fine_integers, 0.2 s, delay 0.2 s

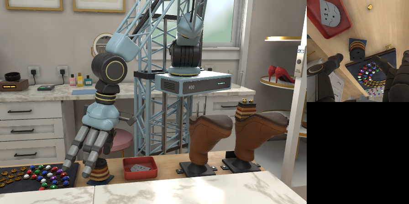R 312 -571 88, -10 -12 -99, 63 -78 3, 85, tips 0 -56 176, 30 125 157, 0 52 178, -30 125 157. Camera 987 -836 436, -80 56 -24, 57 82 1
31188,-57127,8808,28811,10176,-2021,8500,0,-5606,17584,3034,12480,15672,0,5224,17773,-3034,12467,15692

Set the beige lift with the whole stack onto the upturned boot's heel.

31154,-57181,4901,28772,10233,-1995,7071,0,-4856,17584,3034,12470,15682,0,4463,17774,-3034,12462,15698
